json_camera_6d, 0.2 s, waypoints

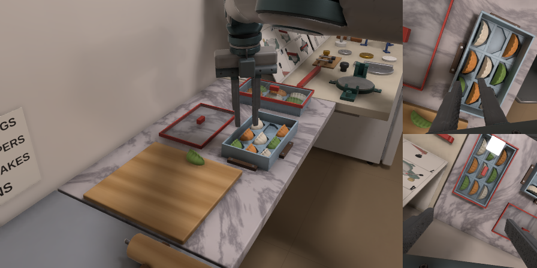R 130 -317 1038, 0 87 50, -19 49 -85, 128. L 105 -33 852, 8 86 50, 100 -7 -4, 29. Camera 473, 0 -86 -50
{"right": {"position": [0.130, -0.317, 1.038], "rotation": [0.981, 0.099, -0.168, -0.195, 0.492, -0.849], "gripper": 0.128}, "left": {"position": [0.105, -0.033, 0.852], "rotation": [0.002, -0.503, 0.864, 0.997, -0.067, -0.041], "gripper": 0.029}}

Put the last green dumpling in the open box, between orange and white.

{"right": {"position": [0.130, -0.317, 1.039], "rotation": [0.981, 0.100, -0.168, -0.195, 0.493, -0.848], "gripper": 0.128}, "left": {"position": [0.052, -0.015, 0.824], "rotation": [-0.281, -0.482, 0.830, 0.959, -0.178, 0.221], "gripper": 0.029}}
